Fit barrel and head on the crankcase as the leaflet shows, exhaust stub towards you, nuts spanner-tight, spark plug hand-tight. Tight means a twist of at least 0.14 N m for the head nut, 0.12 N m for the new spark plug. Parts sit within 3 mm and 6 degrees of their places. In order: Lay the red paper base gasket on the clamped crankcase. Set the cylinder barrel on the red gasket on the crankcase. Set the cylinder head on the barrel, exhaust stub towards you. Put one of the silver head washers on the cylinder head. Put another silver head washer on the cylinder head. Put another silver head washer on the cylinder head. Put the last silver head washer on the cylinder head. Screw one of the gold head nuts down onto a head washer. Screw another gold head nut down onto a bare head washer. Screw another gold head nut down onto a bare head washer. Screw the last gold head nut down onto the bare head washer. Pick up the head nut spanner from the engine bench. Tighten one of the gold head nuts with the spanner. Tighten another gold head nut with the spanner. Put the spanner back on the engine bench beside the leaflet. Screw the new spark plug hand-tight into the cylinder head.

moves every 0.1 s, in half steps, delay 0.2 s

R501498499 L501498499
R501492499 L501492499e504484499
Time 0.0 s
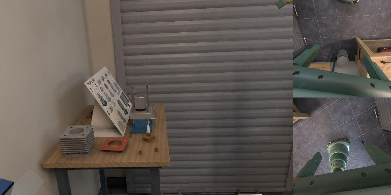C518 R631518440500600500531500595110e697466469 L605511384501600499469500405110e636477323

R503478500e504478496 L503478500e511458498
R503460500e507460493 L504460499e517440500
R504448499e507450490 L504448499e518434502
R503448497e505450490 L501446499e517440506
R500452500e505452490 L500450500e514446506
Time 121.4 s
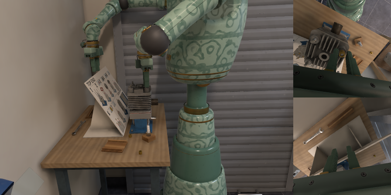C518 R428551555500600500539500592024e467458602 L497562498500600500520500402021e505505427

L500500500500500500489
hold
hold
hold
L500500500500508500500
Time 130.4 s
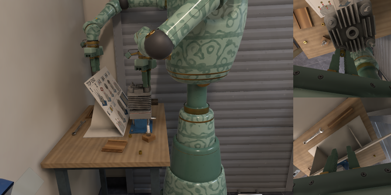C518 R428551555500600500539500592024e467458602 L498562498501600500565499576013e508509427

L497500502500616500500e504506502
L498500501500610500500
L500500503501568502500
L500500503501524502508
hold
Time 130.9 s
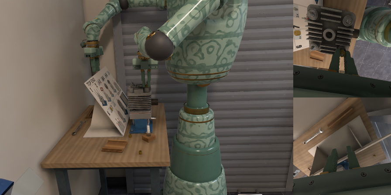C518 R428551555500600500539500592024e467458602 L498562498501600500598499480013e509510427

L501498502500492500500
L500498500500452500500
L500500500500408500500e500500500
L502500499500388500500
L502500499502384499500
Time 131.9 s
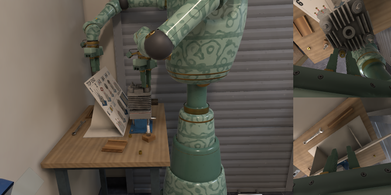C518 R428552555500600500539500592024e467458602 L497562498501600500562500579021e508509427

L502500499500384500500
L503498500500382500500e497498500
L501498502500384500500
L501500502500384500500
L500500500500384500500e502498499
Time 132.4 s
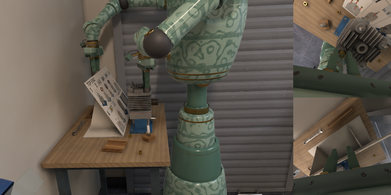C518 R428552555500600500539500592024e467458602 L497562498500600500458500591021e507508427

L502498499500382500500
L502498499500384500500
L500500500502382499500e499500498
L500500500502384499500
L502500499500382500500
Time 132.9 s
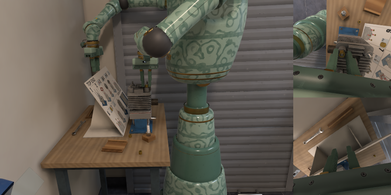C518 R428551555500600500539500592024e467458602 L497562498500600500400500505021e507507427

L500498500500382500500e500498500
L501498502500384500500
L503500500500382500500
L500500500501384502500e499500498
L500500500503390500500
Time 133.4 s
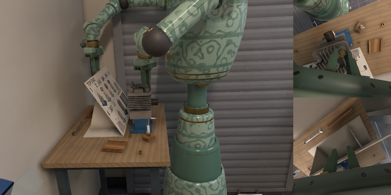C518 R428551555500600500539500592024e467458602 L497562498500600500450500414021e506507427

L502500499502432499500
L502498499500476500500
hold
hold
L500500500500500500489
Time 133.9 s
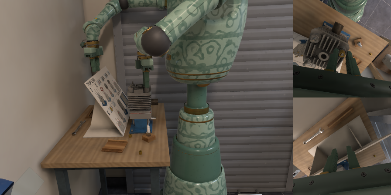C518 R428551555500600500539500592024e467458602 L497562498500600500522500402021e506506426

hold
hold
hold
L500500500500508500500
L500500500500550500500
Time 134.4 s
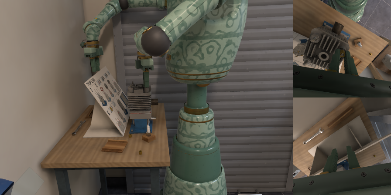C518 R428551555500600500539500592024e467458602 L497562498500600500522500402013e506506426

L500500500500592500500e503504500
L500500500500612500500
L502500499498616501500e504506502
L502500499498616501500
L502500499498616501500
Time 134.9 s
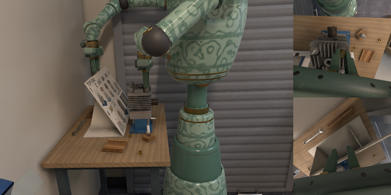C518 R428552555500600500539500592024e467458602 L497562498500600500465500406013e506506426

L502500499498616501500e503502500
L500500497498616501500
L499500498498616501500e503504500
L499500498498618501500
L499500498498616501500
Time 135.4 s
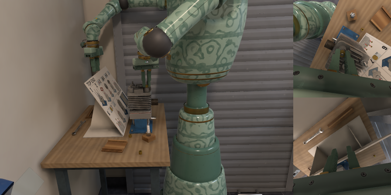C518 R428551555500600500539500592024e467458602 L498562498500600500401500487013e507507427

L499500498498616501500e501504502
L498500497498616501500
L498500497498616501500
L496500498500616503500e504504502
L497500500500616503500
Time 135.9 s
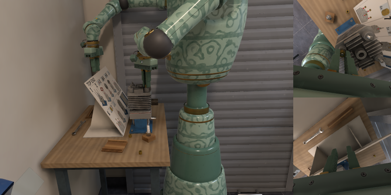C518 R428551555500600500539500592024e467458602 L498562498501600500443500582013e507508427

L497500500500616503500
L497500500498618501500e503504500
L497500500498618501500
L497500500501616502500
L498500501501616502500e503504500
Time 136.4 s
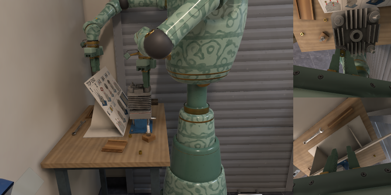C518 R428551555500600500539500592024e467458602 L498562498501600500547500588013e508509427

L498500501500618503500
L498500501498618501500e504506502
L498500501500610500500
L498500501500568500500
L498500501500524500510
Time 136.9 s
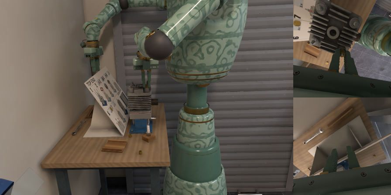C518 R428551555500600500538500592024e467458602 L498562498500600500600500499013e509510427

L498500501500504500508
hold
hold
L503498500500492500500
L503498500500452500500
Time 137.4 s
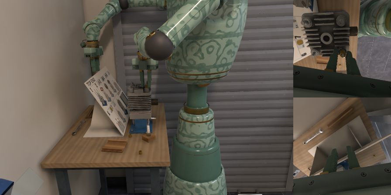C518 R428552555500600500539500592024e467458602 L497562498501600500595499469021e509510427

L500500500500410500500e502500499
L500500500500392500500
L502500499500388500500
L503498500501388502500e499500498
L500498500501388502500
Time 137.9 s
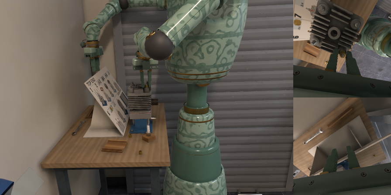C518 R428551555500600500539500592024e467458602 L497562498501600500597499523021e508509427

L500500500500386500500
L500500500500386500500e500498500
L501498502502386499500
L503498500502388499500
L502500499500388500500e497500500
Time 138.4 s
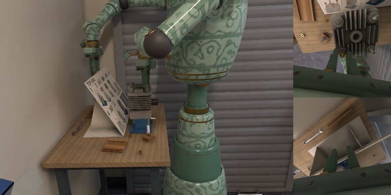C518 R428551555500600500539500592024e467458602 L497562498500600500528500596021e508509427

L500500500500390500500
L500500500500390500500
L500498500500388500500e500498500
L502500499500388500500
L502500499500388500500
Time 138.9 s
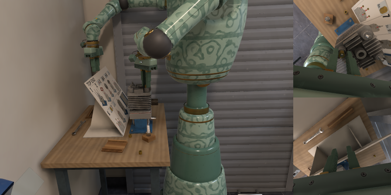C518 R428551555500600500538500592024e467458602 L497562498500600500431500572021e507508427

L500500500502390499500e499498498
L501498502502388499500
L501500502500386500500e500500500
L500500500500396500500
L502498499500434500500
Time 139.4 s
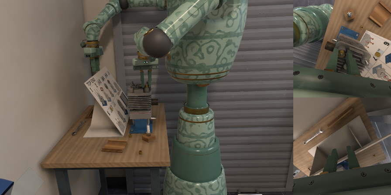C518 R428552555500600500539500592024e467458602 L497562498500600500403500477021e507507427

L502498499
hold
hold
L500500500500500500489
hold
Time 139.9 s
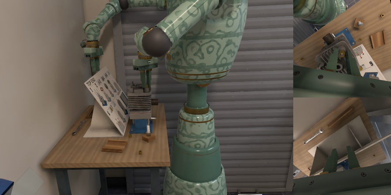C518 R428552555500600500539500592024e467458602 L497562498500600500426500433021e507507427

hold
hold
L500500500500526500500
L500500500500570500500
L500500500500602500500e504506499
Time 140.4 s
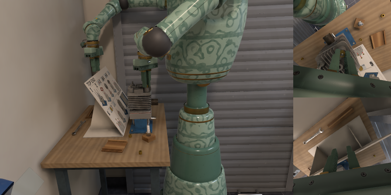C518 R428551555500600500539500592024e467458602 L498562498501600500425500434013e507507427

L499500498500610500500
L499500498498612501500
L499500498500612503500e503504500
L499500498500612500500
L499500498500610500500
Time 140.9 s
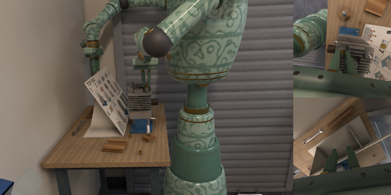C518 R428551555500600500539500592024e467458602 L498562498500600500403501523013e507507427

L499500498498610501500e503504500
L499500498500612503500
L497500500501614502500
L497500500500612500500e503504500
L497500500498612501500
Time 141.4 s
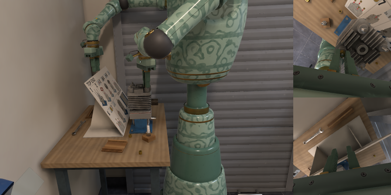C518 R428551555500600500539500592024e467458602 L498562498501600500471500596013e508508427

L497500500500612503500
L497500500500598503500e503504500
L497500500500574500500
L497500500500548500500
L498500501501528502500
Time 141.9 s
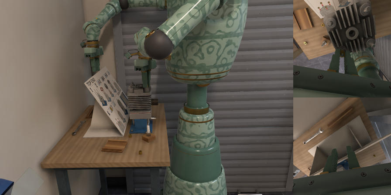C518 R428551555500600500539500592024e467458602 L498562498501600500562500578013e508509427

L498500501501518502500
L498500501500514500500
L498500501498514501500
L498500501498516501500
L498500501501522502500
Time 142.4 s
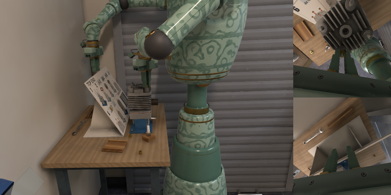C518 R428551555500600500539500592024e467458602 L498562498501600500579499561013e508509427

L498500501501534502500
L498500501500538500500e506506501
L498500501500528500500
L500500500500492500500
hold
